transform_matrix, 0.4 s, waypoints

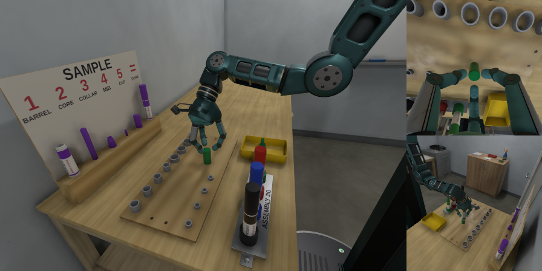R 489 39 68, 0 0 -100, -39 -92 0, 33, tips 0 -25 153, 21 12 152, -21 12 152. Base. Camera 289 520 406, 35 -79 -50, -93 -36 -6
matrix: 0.923 -0.385 0.002 0.489 -0.385 -0.923 0.000 0.039 0.001 -0.001 -1.000 0.068; gripper: 0.033; thumb: 0.000 -0.025 0.153; index: 0.021 0.012 0.152; middle: -0.021 0.012 0.152
base: 0.000 0.000 0.000

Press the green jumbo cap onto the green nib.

matrix: 0.923 -0.386 0.002 0.489 -0.386 -0.923 0.000 0.040 0.002 -0.001 -1.000 0.047; index: 0.021 0.012 0.153; middle: -0.021 0.012 0.153
